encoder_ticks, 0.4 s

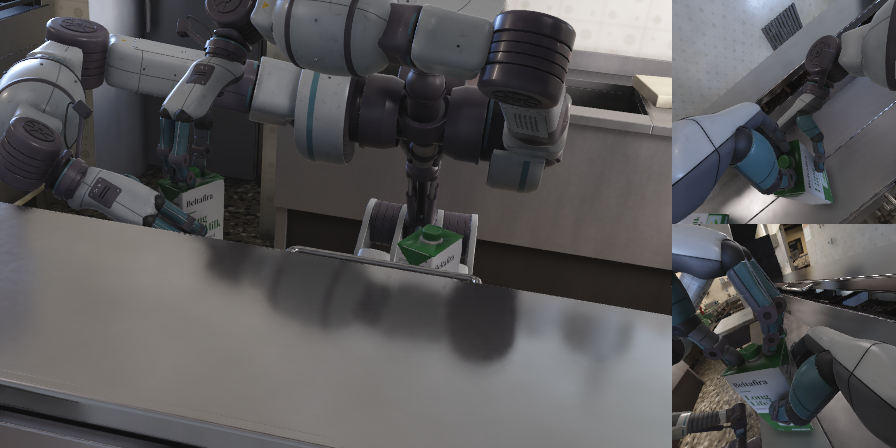R joints -18 107 51 101 160 -77 -24, 576 -318 119, -65 45 -62, 57 82 0, 55, tips 22 18 153, 30 93 155, 6 96 154. L joints 155 -2 -85 101 82 -92 94, 558 -311 212, 0 1 -100, -99 16 0, 33, tips 22 -31 154, 30 -84 155, 5 -85 154. Torso joints 274. Camera 1692 130 689, -89 -16 -42, -21 97 8
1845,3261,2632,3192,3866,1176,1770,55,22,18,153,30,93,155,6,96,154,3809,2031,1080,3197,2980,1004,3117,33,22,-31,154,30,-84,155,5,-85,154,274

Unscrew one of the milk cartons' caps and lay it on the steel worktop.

1844,3262,2631,3192,3866,1176,1770,41,23,33,151,30,84,153,6,91,153,3700,2119,1150,3227,3001,1220,2611,33,21,-31,154,30,-84,155,5,-85,154,274
